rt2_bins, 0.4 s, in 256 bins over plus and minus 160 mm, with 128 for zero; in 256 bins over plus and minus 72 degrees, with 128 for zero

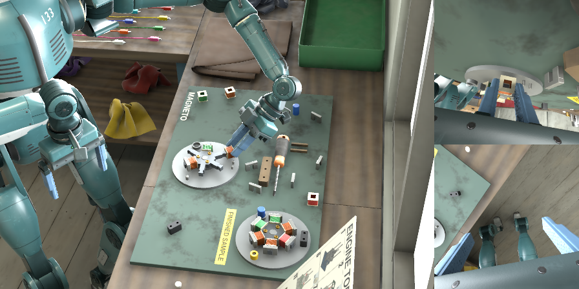R 408 -84 256, 0 0 -100, 0 -100 0, 110. L 388 359 46, -25 -66 -71, 94 -35 0, 24. Base. Camera 1441 -524 1301, -58 46 -67, 65 76 -5

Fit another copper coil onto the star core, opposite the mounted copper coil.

0 128 128 128 128 128 128 0 125 119 128 128 128 128 255 128 128 128
